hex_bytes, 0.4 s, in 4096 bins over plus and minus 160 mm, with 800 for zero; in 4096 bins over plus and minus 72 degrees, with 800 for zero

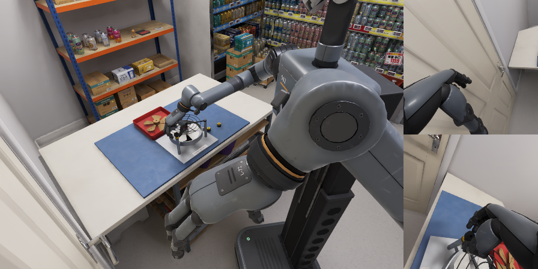R -170 781 925, 1 100 0, -95 1 -32, 30, tips 17 24 123, 26 70 125, 6 71 125, -13 40 67. L 7 331 188, 0 100 0, 99 0 12, 96, tips 17 13 122, 29 -106 123, 6 -107 125, -18 -107 121. Base. Camera 946, -3 65 76, 100 5 0

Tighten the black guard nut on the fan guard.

8007E780780B800375AFA800800800800800800800800800800800800800800800800800800000800800800800800800800800800800800800800800800
